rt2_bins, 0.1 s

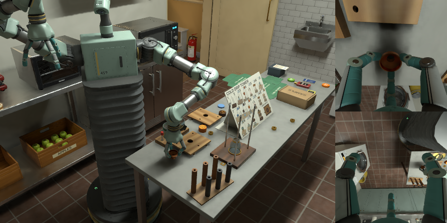R 365 -268 606, 0 0 -100, 0 100 0, 142, tips 0 -82 147, 71 41 147, -71 41 147. L 402 246 54, 0 0 -100, 48 88 0, 45, tips 0 29 146, 28 -16 146, -25 -15 146. Base. Camera 1528 -109 1001, -83 24 -51, 28 96 -1

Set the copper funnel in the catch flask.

0 128 128 128 128 128 128 0 128 128 128 128 128 128 128 128 128 128 128 130 128 128 128 201 128 128 128 128 128 128 128 128 128 128 128 128
